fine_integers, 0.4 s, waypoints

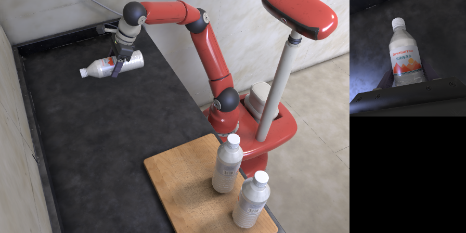R 525 -105 865, 47 -3 -88, -7 -100 0, 64. Camera 687 780 1635, -27 -58 -77, -90 43 0
52469,-10457,86472,30290,-1067,7640,6361

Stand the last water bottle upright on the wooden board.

48472,3211,93363,27673,-810,14637,4975
